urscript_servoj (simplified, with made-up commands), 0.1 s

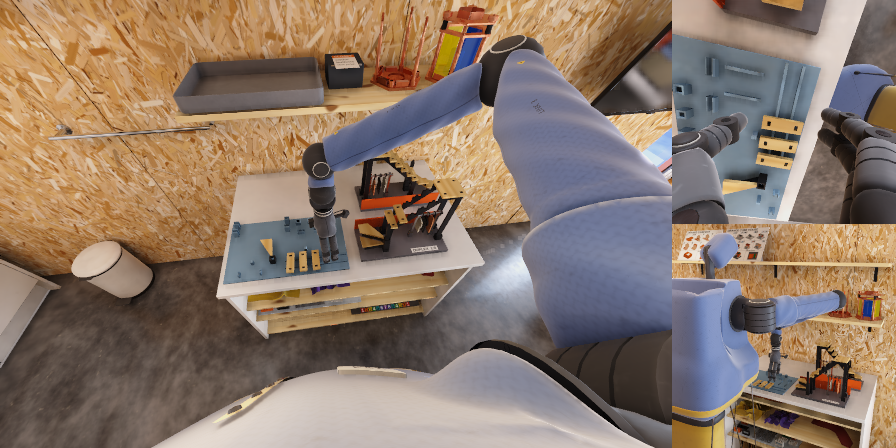R joints 94 24 -118 115 -65 -6 -9, 611 -48 109, -2 0 -100, -99 -13 2, 97, tips 0 -61 177, 15 58 178, -15 59 178. Torso joints 790. Head -9 52. Camera 132 -16 838, 61 -9 -79, -15 -99 0
servoj([1.6419, 0.4115, -2.0552, 2.0033, -1.1293, -0.1132, -0.1485])
rq_move(93)
set_thumb([0.000, -0.061, 0.177])
set_index([0.015, 0.058, 0.178])
set_middle([-0.015, 0.059, 0.178])
set_torso([0.790])
set_head([-0.1491, 0.9000])

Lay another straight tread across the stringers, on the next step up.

servoj([1.5901, 0.3614, -2.0576, 1.9631, -1.1122, -0.1523, -0.1377])
set_thumb([0.000, -0.060, 0.176])
set_index([0.015, 0.059, 0.178])
set_head([-0.1479, 0.8995])
